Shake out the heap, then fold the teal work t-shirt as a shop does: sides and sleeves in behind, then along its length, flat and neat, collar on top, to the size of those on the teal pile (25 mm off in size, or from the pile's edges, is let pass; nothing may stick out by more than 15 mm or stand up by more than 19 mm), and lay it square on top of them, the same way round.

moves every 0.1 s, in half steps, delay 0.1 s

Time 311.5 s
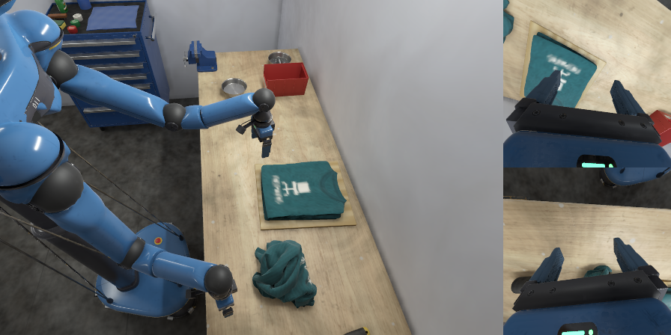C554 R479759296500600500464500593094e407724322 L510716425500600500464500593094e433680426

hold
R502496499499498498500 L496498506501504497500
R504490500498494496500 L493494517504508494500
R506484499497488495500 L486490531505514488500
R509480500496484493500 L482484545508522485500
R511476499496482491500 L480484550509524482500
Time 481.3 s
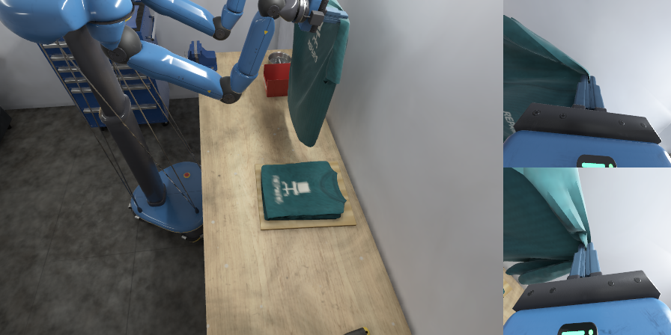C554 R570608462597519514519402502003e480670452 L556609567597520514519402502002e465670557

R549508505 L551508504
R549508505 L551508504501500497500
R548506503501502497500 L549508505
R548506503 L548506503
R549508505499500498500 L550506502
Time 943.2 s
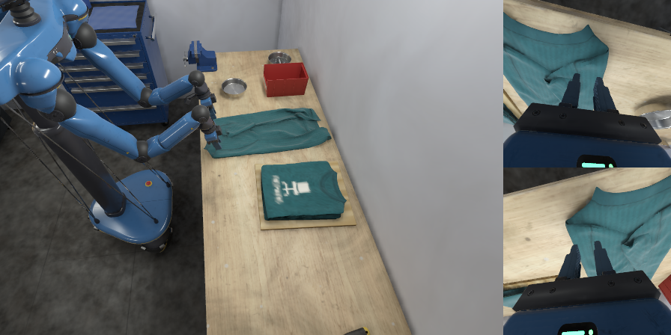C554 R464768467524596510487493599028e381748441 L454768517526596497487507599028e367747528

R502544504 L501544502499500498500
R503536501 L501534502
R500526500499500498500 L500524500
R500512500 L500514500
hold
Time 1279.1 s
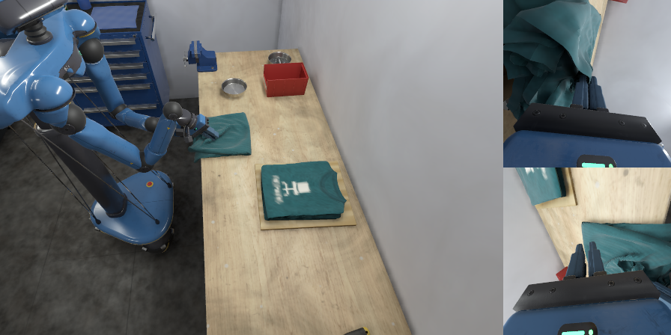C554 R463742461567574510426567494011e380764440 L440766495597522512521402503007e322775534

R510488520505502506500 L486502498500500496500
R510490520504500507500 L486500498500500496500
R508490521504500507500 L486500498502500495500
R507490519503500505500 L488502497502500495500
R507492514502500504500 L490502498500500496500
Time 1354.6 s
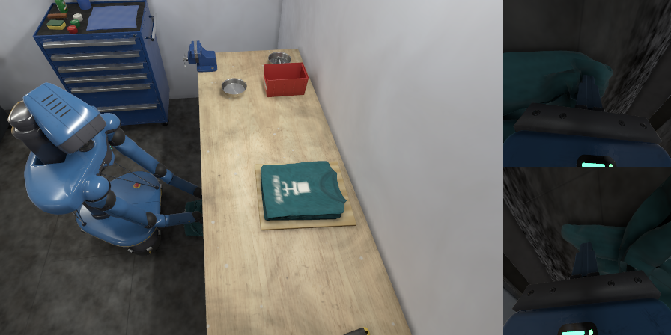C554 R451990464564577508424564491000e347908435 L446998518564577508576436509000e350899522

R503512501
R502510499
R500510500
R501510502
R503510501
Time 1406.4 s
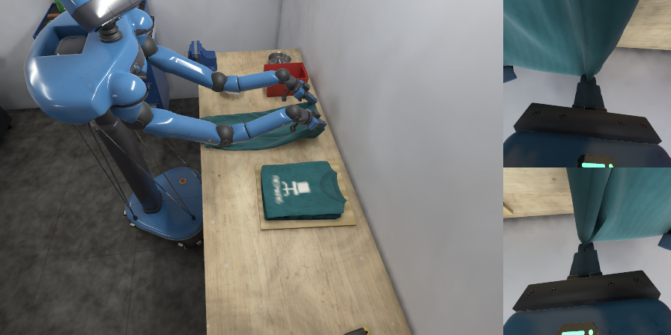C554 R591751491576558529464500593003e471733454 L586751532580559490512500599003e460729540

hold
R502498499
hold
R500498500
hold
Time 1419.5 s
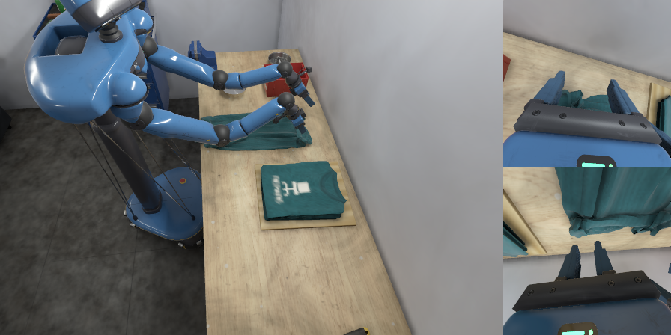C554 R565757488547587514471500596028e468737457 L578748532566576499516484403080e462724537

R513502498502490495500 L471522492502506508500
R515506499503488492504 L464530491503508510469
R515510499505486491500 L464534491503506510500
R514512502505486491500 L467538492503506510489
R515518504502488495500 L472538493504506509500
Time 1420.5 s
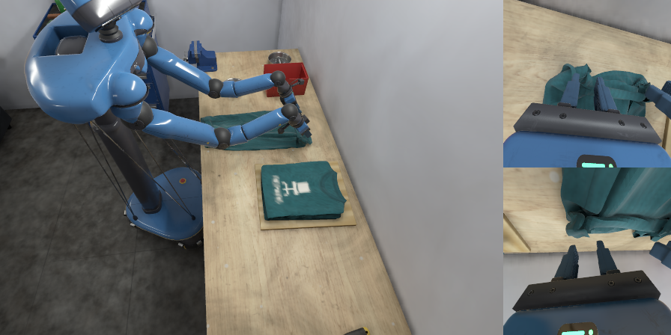C554 R572764489551582526455500589036e468738454 L565764528555583497510490401030e455736535

L500498500
R500498500
hold
R500502500 L495502498
R497506499499498498500 L492506497500502500503
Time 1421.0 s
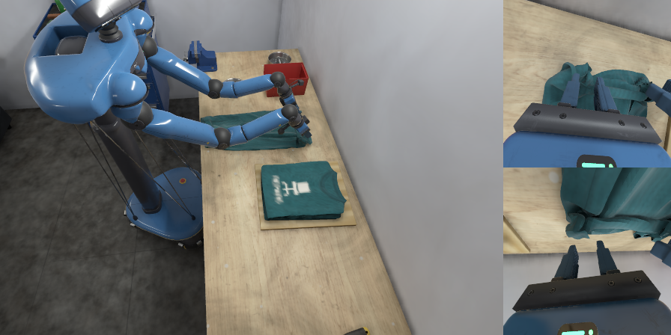C554 R573765489551582526455499589036e468738454 L564765528555584497510490401030e455736535

R497510499 L491510495
R497514499 L492512497
R497518499 L493518499
R497518499 L496520500
R498514501 L497516499
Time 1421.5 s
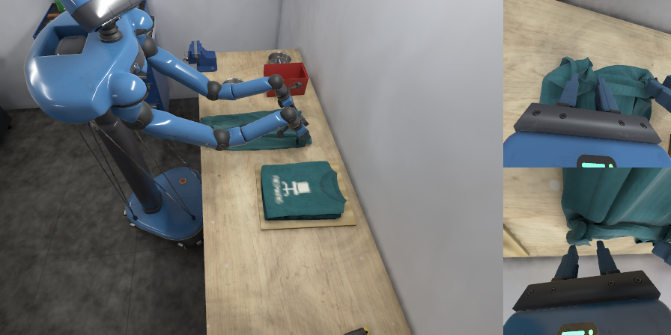C554 R572769489551582526454500589036e467739454 L562769527555584497509490401033e453739535

R498512501 L499510498
L500504500
hold
hold
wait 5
R501496502500500500490 L497500499501500502494
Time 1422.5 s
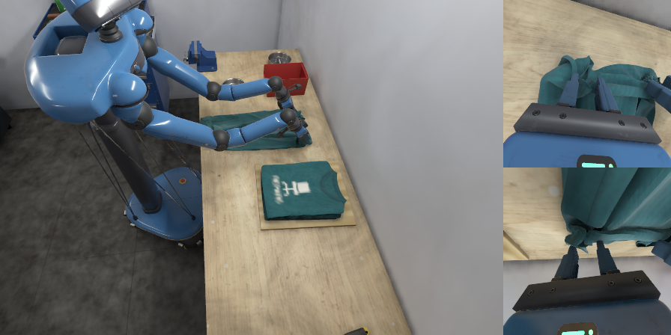C554 R572771489551582526454500589036e466740453 L562771527555584497509490401033e453740535

R503494505500500500490 L495500498501500502484
R503496505500500500490 L496500495500500500500
R502496504
R501496502500500500490
R501498502500500500490
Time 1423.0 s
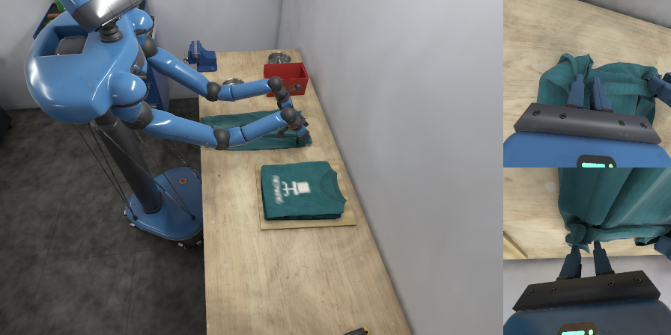C554 R573770490551582526454500589026e467739454 L562771527554584497509491401017e452740535

hold
R498500501500500500490 L498498501500500500493
R498500501500500500490
L500500500500500500493
L499500498500500500497
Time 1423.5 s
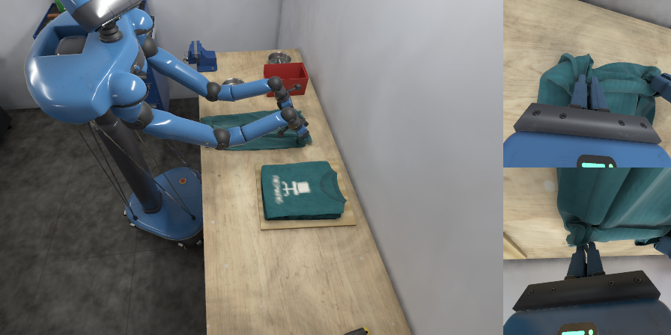C554 R573770490551582526454500589009e467739454 L562771527554584497509491401010e452740535

hold
L500498500500500500506
R499498498
hold
hold
hold
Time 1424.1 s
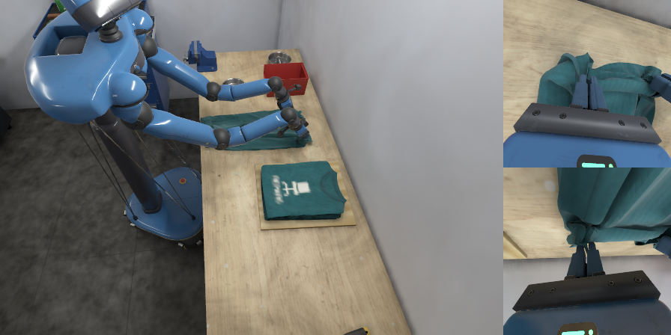C554 R573770490551582526454500589009e467739454 L562771527554584497509491401009e452740535

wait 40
R500500500500500500495 L500500500500500500495
hold
hold
hold
hold
hold
hold
hold
L497500499500500500490
hold
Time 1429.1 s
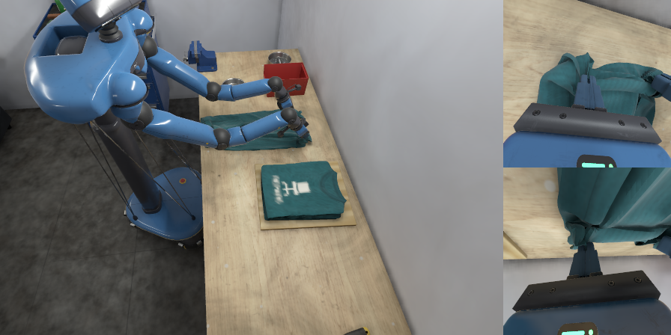C554 R573770490551582526454500589004e467739454 L562771527554584497509491401003e453740535

L500498500
L500498500
hold
hold
hold
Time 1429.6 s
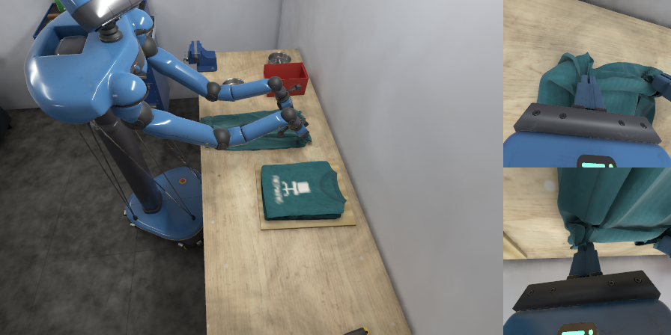C554 R573770490551582526454500589004e467739454 L562771527554584497509491401003e452740535

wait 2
R500496500 L500496500
R500492500 L500492500
R497488499 L501488502
R497488499 L501488502
R499490498 L501488502
R499490498 L499488503
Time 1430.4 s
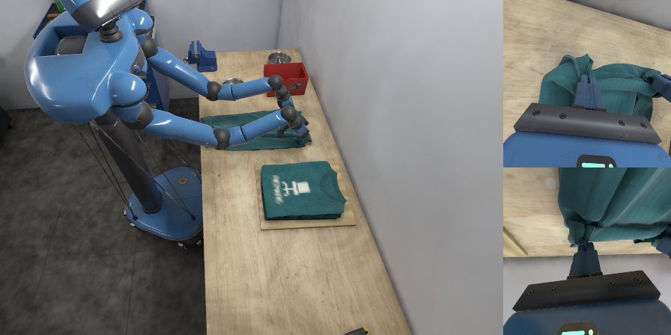C554 R572768490551582526454500589004e467739454 L562769527554584497509491401003e453739535

R498490496 L499486503
R498490496 L499488503
R499488498 L502488504
R499488498 L502488504
R498488496 L499488503499498498500
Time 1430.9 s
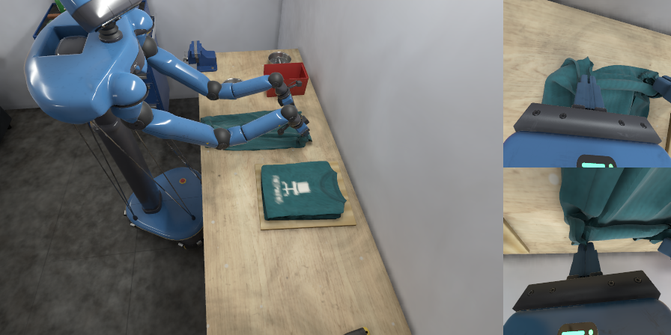C554 R572765489551582526454500589004e468738454 L562765528554584497509491401003e454738535

R497490495500502500500 L497490504
R496490495 L498490505
R498490496500502500500 L501488506500498500500
R498490496 L500488504
R497488495500502500500 L500490504
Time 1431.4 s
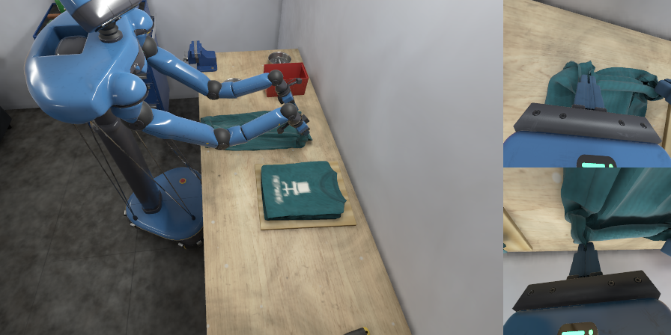C554 R572763488551582525456500590004e468738454 L562763529555584498511490401003e454738536

R498490492500504500500 L501490506499498498500
R498492492500504500500 L499490507499496498500
R498492492500504500500 L497492508
R498490492500504500500 L499492507499498498500
R498490492500504500500 L499490507499496498500
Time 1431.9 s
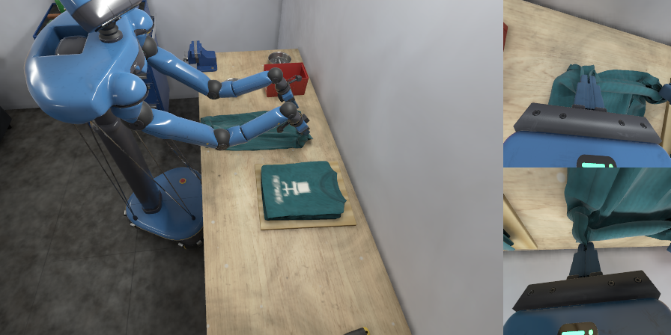C554 R571760486552582524459500591004e468739453 L562760531556583498512490401003e454738536

R496492493500504500500 L499490507
R496492493500504500500 L500492509500498500500
R497492490500504500500 L500492509499498498500
R497492490500504500500 L498492510499496498500
R497492490 L498494510
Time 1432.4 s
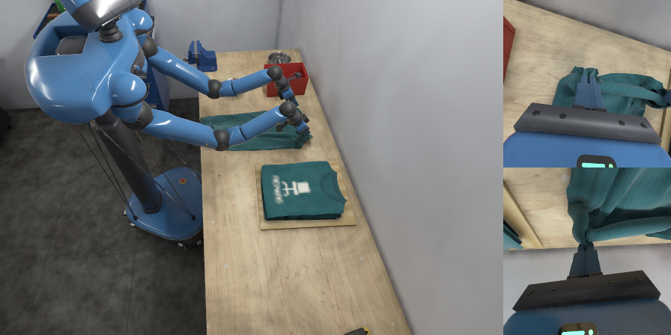C554 R571758484553582522462500593004e467739453 L562758533557582499515489402003e454738537

R497492490499504498500 L498494510500498500500
R497492490 L498492510499498498500
R498494492500504500500 L498492510499496498500
R497494490 L498494510
R497492490500504500500 L500494509500498500500
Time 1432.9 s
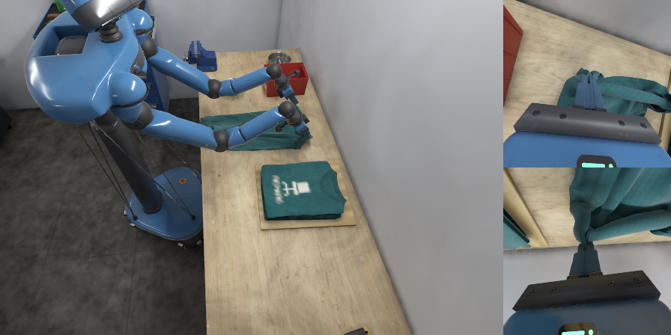C554 R570756481554582520465500594004e467740452 L562756536557582501517488402003e454738538

R497494490 L498494510500498500500
R499496494500502500500 L499496507
L499498503500498500500
hold
hold
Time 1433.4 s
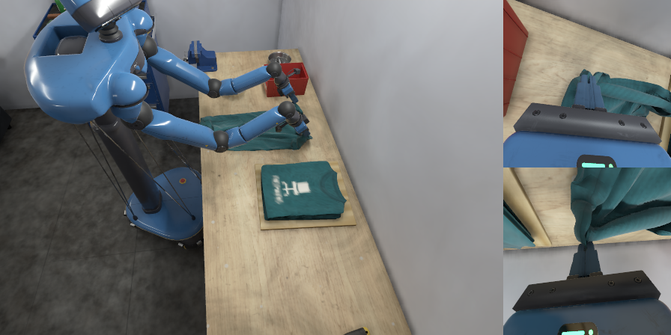C554 R570755480555582519467500594004e467740451 L562755538557582501519488402003e454738539

hold
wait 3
R502486495500504500500 L502486508499498498500
R506470490499508498500 L506470517501494497500
R514458487500510496500 L512458525503492496500
R520454486500512496500 L518454531505490496500
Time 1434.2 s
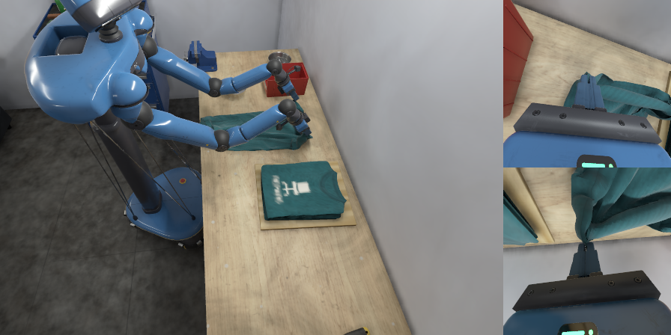C554 R571751478556581517471500596004e468739452 L563751540558581503521489403003e455737539

R523462484500514496500 L521462534505488496500
R528474484502514495490 L526474534505488496500
R533490486502512495500 L533490535506488495500
R540502487500510496500 L539502534505490493500
R545514487502510495500 L545512534505490493500
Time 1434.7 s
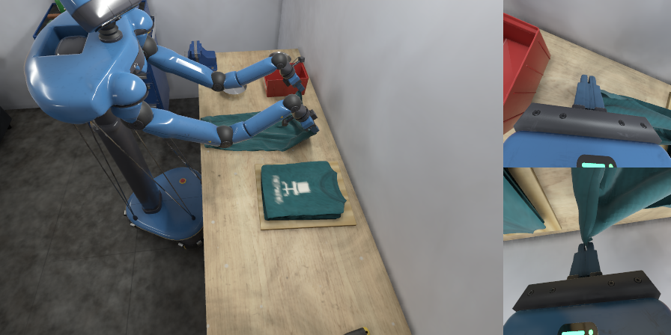C554 R579745474561579511482500598003e472733452 L570745549561578513531492405003e460729541

R546520489501508493500 L545520534508490494500
R537524493499506494500 L536522523506490495500
R524528495500504496500 L524524513506492495500
R514534497 L514528506506492495500
R508542498501502497500 L508532503505492497500
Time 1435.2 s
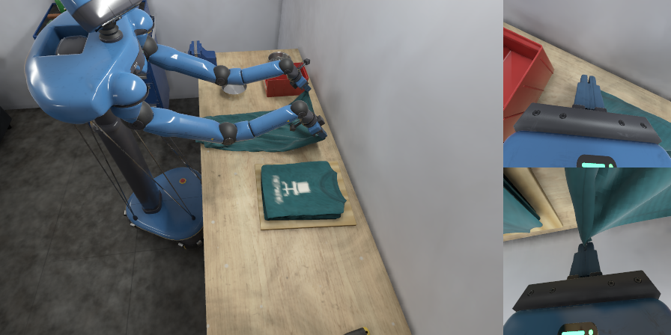C554 R589751472565576508488500599003e475727452 L580751556563574523539496408003e464721542

R506550499 L505536502506492499500
R504556500501500497500 L505538502504492500500
R503550501 L503532501504494498500
R500538500499500498500 L500524500504496498500
R500516500 L498514501
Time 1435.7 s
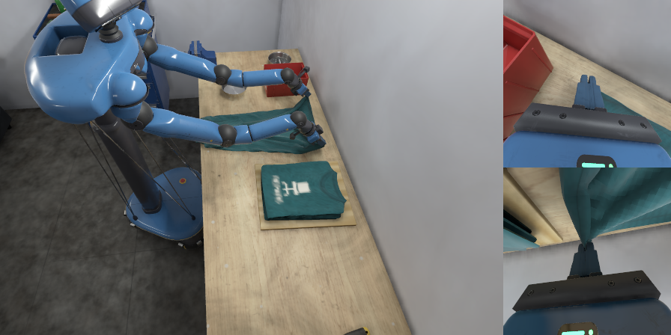C554 R591765472566575508488500599003e474729451 L582760556562572530544499410003e465718540

R498504501
hold
hold
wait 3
R499498498
R499496494 L498498501500498500500
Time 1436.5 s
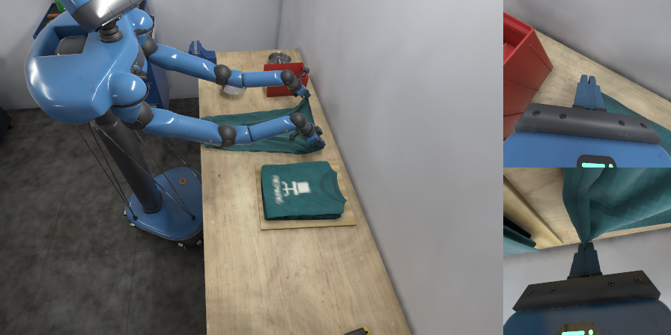C554 R591767472566574508488500599003e474730451 L582761557562572531545500411003e465718540

R500496491500502500500 L499498503
R501496488500504500500 L499498503500498500500
R501494488500504500500
R501494488500504500500 L499498503500498500500
R501494488500504500500 L499498503
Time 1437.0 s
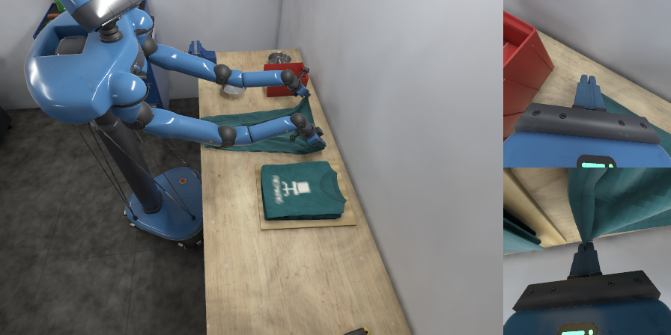C554 R591765470566574506490500600003e474730450 L581761557562572532546500411003e465718540

R501494488500504500500 L497498504500498500500
R501494488500504500500 L497498504
R501496488 L499498503
R501496488500504500500 L499498503502498499500
R501494488 L499498503
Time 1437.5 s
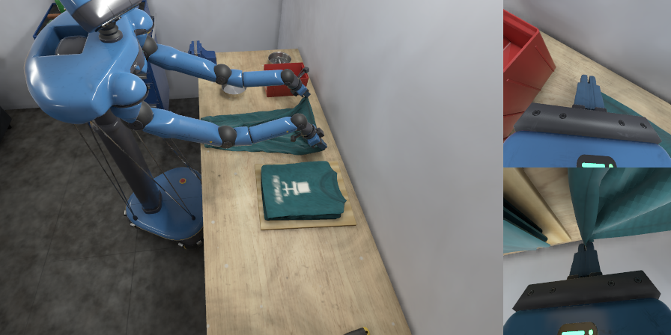C554 R591764467566575504493500600003e474730449 L581761558562572533547500412003e465717540

R502494490500504500500 L499498503500498500500
R501494488
R501494488499504498500 L499498503500498500500
R501496488 L497498504
R501496488500504500500 L497498504502498499500
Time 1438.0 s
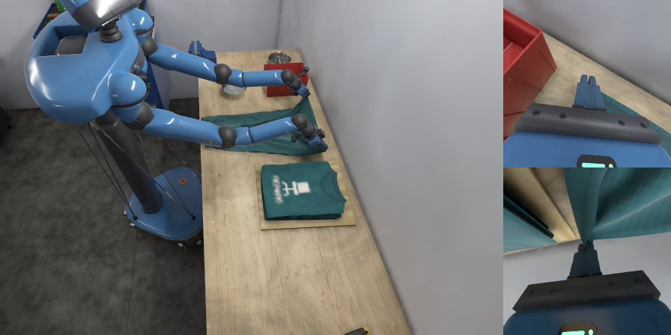C554 R592763463567574502497500600003e474730448 L581761559561572534549500413003e465717540

R501494488 L500500504
R501494488500504500500 L500498504500498500500
R501496488 L499496503500498500500
R501494488498504501500 L499498503
R500494487 L497498504500498500500
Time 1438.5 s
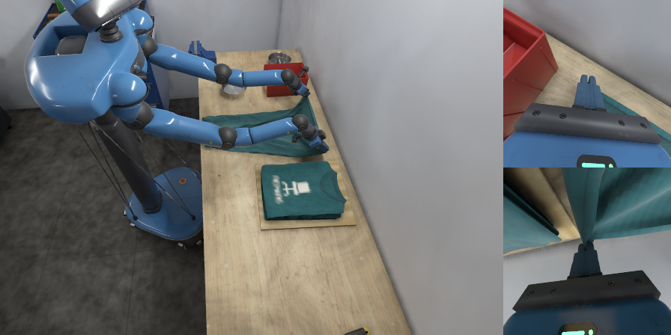C554 R592762461567575500500500600003e475729447 L581761559561571535550500413003e465717540

R500494487499504498500 L498498505
R500496487499504498500 L498498505502498499500
R503496488500504500500
R503496488500504500500 L499498503
R500496487500504500500 L498498505500496500500
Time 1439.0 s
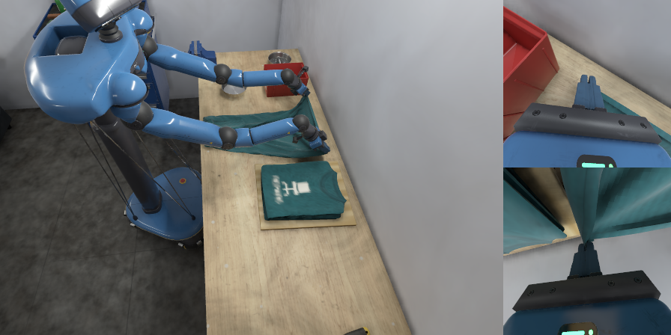C554 R593761458567574499502499600003e475729447 L581760560561571535550500414003e465717540

R500496487498504501500
R500496487498504501500 L498498505
hold
R499500494
hold
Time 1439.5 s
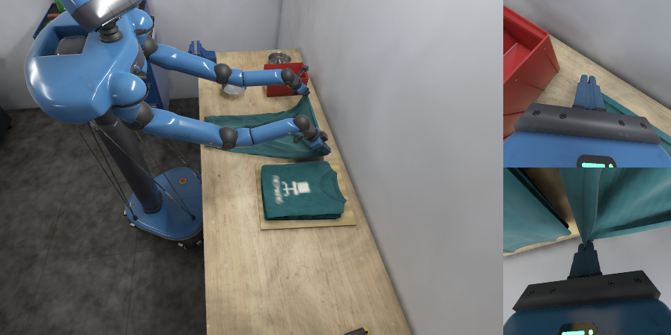C554 R593760456567575497505499600003e476728446 L581760560561571536551499414003e465717540

hold
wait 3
R500500491499502498500
R500498487499504498500
R501498484497504499500
R500498482497504499500
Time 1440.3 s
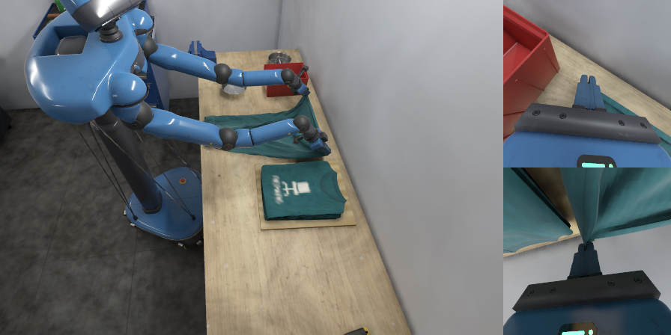C554 R593760455567574497506499600003e475729446 L581760560561571535551499414002e465717540

R500498482497506499500 L498500505503498501500
R500500482
R502498481497504499500
R502498481497506499500
R500498482
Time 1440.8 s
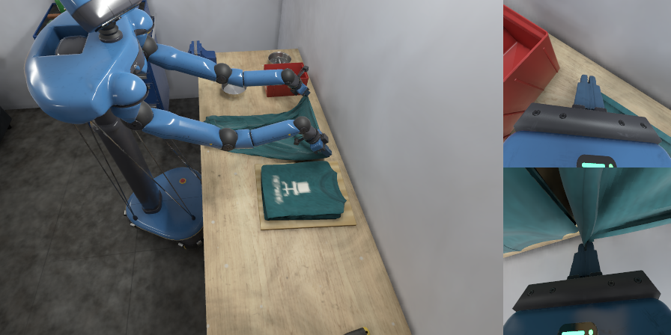C554 R593759451567574494509499600003e476729445 L581760560560571536552499414002e466716540

R499498480497504499500
R500498478497506499500
R501498479497506499500
R501498479
R503498479497504499500
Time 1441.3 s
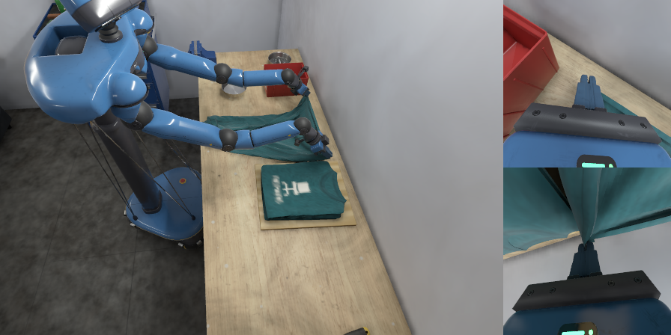C554 R594759449567574492512499599003e476729444 L581760560560571535551499414002e466716540

R502498477496506497500
R500498478495506498500
R500498478496506500500
hold
hold
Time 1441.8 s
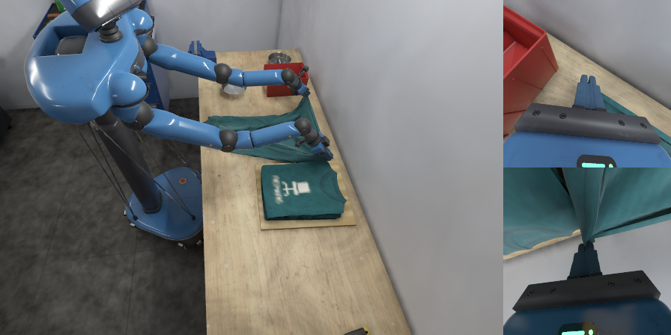C554 R594758446567573491515499599003e476729443 L581760559561571535551498414003e465716540

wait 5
R498502501496500500500 L496500515
R495504518496496500500 L497502517504498500500
R494506534494494501500 L496506520
R493512546494492501500 L495508518504498500500
R493516546496490502500 L496510515506498499500
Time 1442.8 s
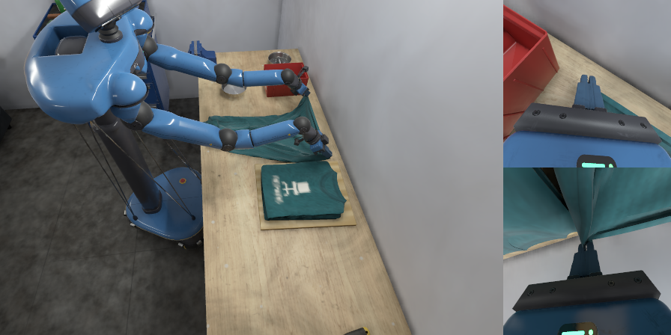C554 R593759451567574492512500599003e475729445 L581761560561571535551499414002e465717540

R492524539497490504500 L498514510
R492534533499492503500 L496520506
R492542529499494503500 L495522503
R494542521 L495522503
R495534513498498501500 L496518502
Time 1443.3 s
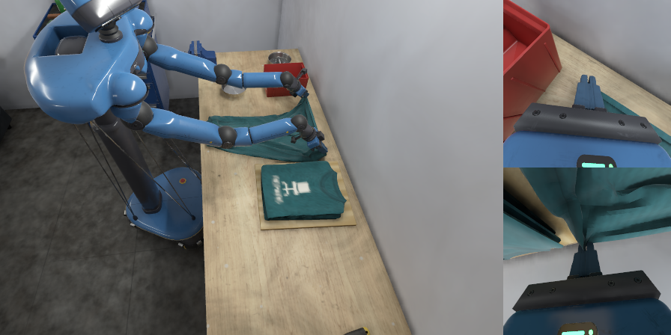C554 R591767462566575496504502600003e474730449 L580765562561570537552501414002e465718541

R496520506 L496510502
R498506501500498500500
hold
hold
hold
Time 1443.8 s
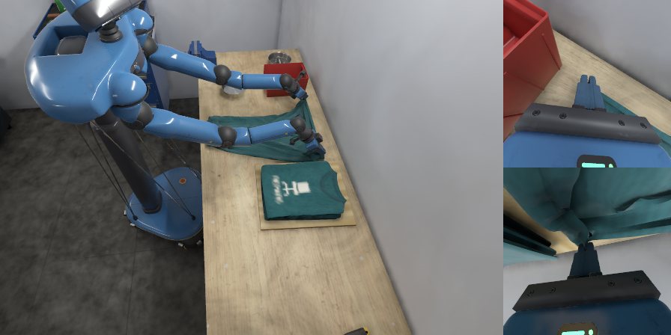C554 R591771464566575497503502600003e474730450 L580768562561570537552501414002e464719541

R496498506503500501516
R495496512503498501525
hold
R500498500500500500535
R501498497
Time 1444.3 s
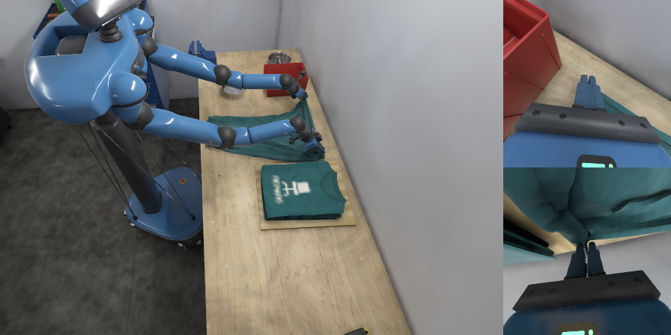C554 R590771465566575498502501600016e473731450 L580768562561570538552501415002e465719541

R499494498
R496476497501500502500
R491460495500500504497
R483456497500498509500
R474464497502496513494
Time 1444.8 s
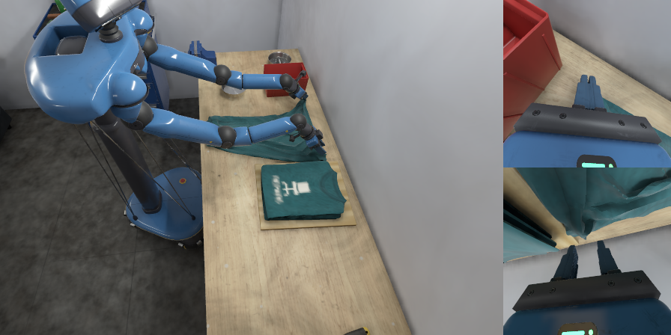C554 R589765464564577499502500600037e474731450 L580768562561570538552501415002e465719541

R471466496500496513500
R473470495500496513500
R484480499
hold
hold
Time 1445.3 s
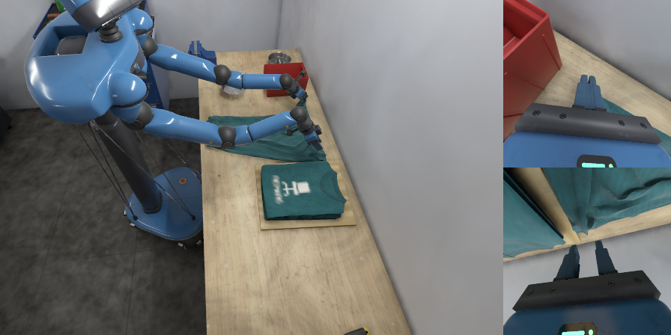C554 R583758463556583501499500600032e474730449 L580768562561570538552501415002e465719541

hold
R506508499501498497497
R514518497499498494495
R516524497500500491500
R517524498500500491500
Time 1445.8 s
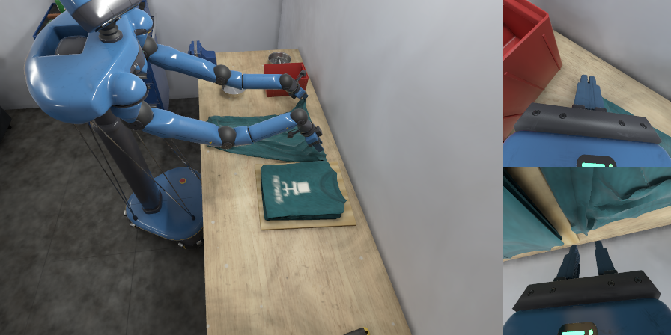C554 R585761463558581501498500600027e474730449 L580768562561570538552501415002e465719541

R517522498500500491500
R515520499500500491500
R508512498
R502504499501500497500
R500498500499500498497
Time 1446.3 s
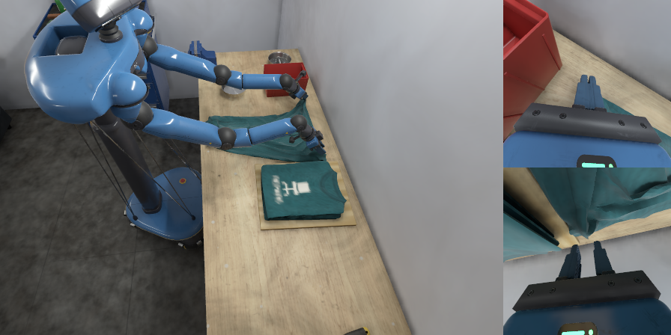C554 R589766463564577501498500600027e474731448 L580768562561570538552501415002e465719541

hold
hold
hold
hold
hold
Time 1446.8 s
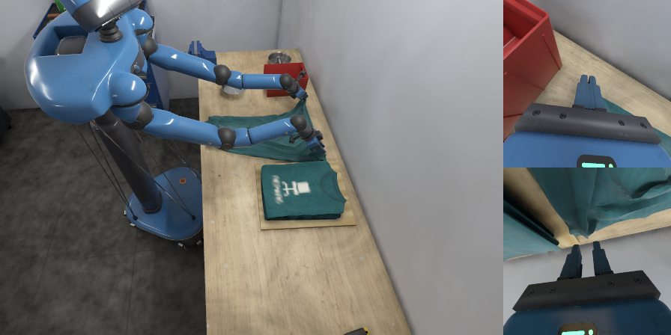C554 R589766463564577501498500600024e473731448 L580768562561570538552501415002e465719541

hold
R506500499501500497500
R515502499502500495500
R523508498501500493500
R526510498500500491500
R519512498500500491500
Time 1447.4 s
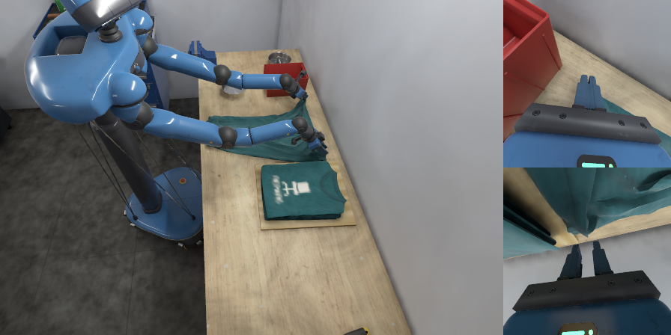C554 R593767462567574501498500600024e475729448 L580768562561570538552501415002e465719541

R511518499501500493500
R506524499
R505524497501500497500
R503522496
R500518500
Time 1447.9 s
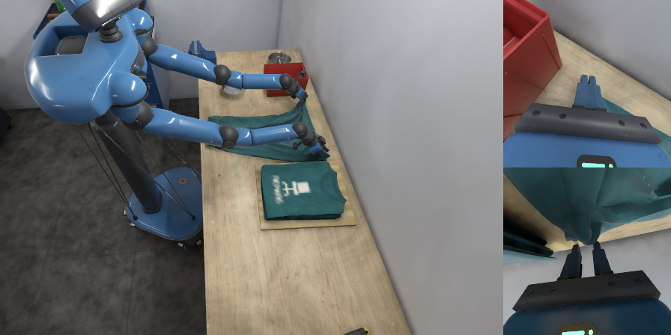C554 R596773462570571502498499600024e476728448 L580768562561570538552501415002e465719541

R500510500
hold
hold
hold
R498498501500500500493
hold
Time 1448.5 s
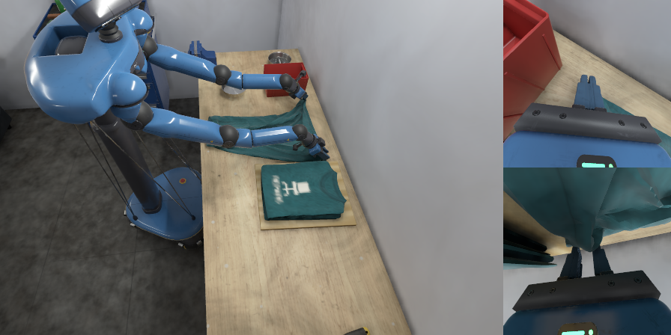C554 R596775462571571502498499600024e476727448 L580768562561570538552501415002e465719541

hold
hold
R499500498499500498497
hold
R500498500500500500495
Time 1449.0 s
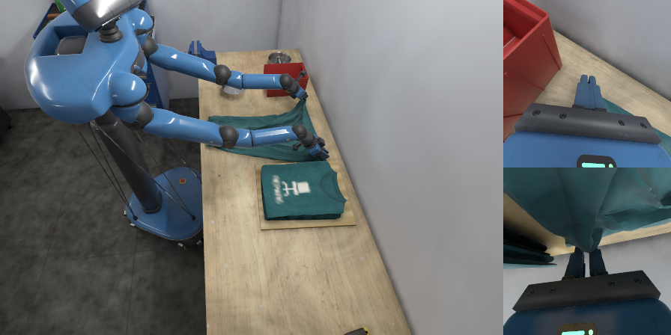C554 R596775462571570502498500600014e476728448 L580768562561570538552501415002e465719541

hold
hold
hold
R500500500500500500495
hold
hold
